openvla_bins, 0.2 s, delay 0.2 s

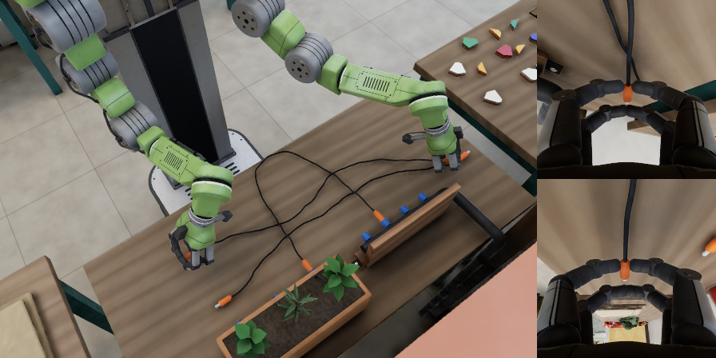R -196 190 1009, -33 71 63, 61 67 -44, 7, tips 19 -13 130, 18 11 131, -18 5 129, -18 -5 129. L 481 -44 1113, 50 53 68, 24 -84 48, 7, tips 18 13 131, 18 -10 131, -18 -5 132, -18 6 131. Base. Camera 1703, -5 -51 -86

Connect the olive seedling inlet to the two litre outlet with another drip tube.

150 131 119 126 104 88 0 129 132 126 128 124 123 128 124 124 128 133 123 109 126 123 129 139 146 0 128 127 127 128 129 127 128 129 127 128 127 127 128 128 128
